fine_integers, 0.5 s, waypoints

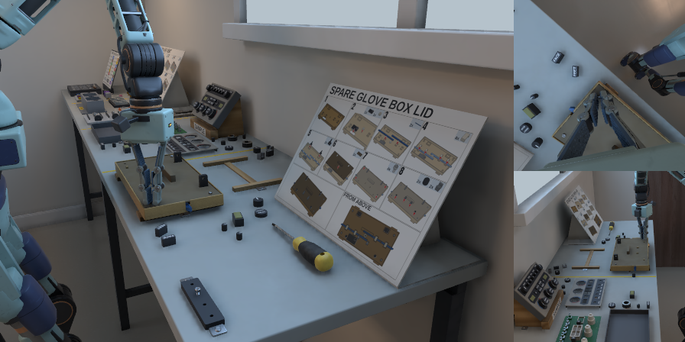R 332 -268 57, -4 -4 -100, -82 57 1, 8. Base. Camera 143 -1172 422, 41 85 -33, 90 -44 -1
33200,-26759,5742,14380,-27317,310,760,0,0,0

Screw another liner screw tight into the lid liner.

33198,-26895,5637,-2520,-30933,767,572,15,-21,-1
